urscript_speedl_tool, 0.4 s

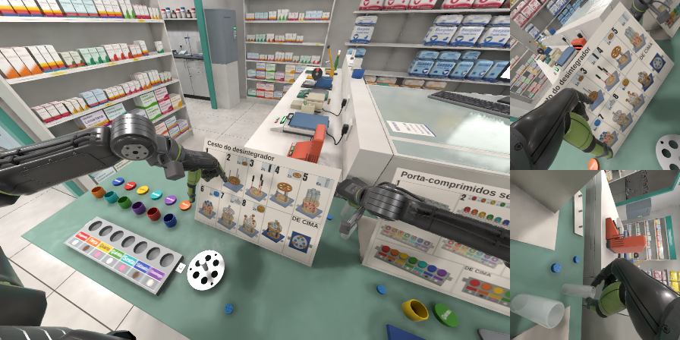R 333 471 378, 52 81 26, -45 0 89, 11, tips 15 27 125, 16 62 126, 6 44 68, -10 40 60, -21 40 54. L -127 350 327, 0 100 0, -72 0 -69, 65, tips 15 7 124, 15 -101 125, 6 -43 74, -10 -40 66, -21 -39 59. Base. Camera 550, 0 65 76, 100 0 0

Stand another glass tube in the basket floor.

speedl(in_tool([-0.029, -0.005, -0.055, 0.00, 0.13, 0.00]), a=5) # right
rq_move(255) # right
set_thumb([-0.001, -0.010, 0.002]) # right
set_index([-0.004, 0.012, 0.004]) # right
set_middle([0.000, 0.001, 0.002]) # right
set_ring([-0.001, 0.002, 0.001]) # right
set_little([0.000, 0.000, 0.000]) # right
speedl(in_tool([0.000, 0.000, 0.000, 0.00, 0.00, 0.00]), a=5) # left
rq_move(85) # left
set_thumb([0.000, 0.000, 0.000]) # left
set_index([0.000, 0.000, 0.000]) # left
set_middle([0.000, 0.000, 0.000]) # left
set_ring([0.000, 0.000, 0.000]) # left
set_little([0.000, 0.000, 0.000]) # left
set_base([0.000, 0.000, 0.000])
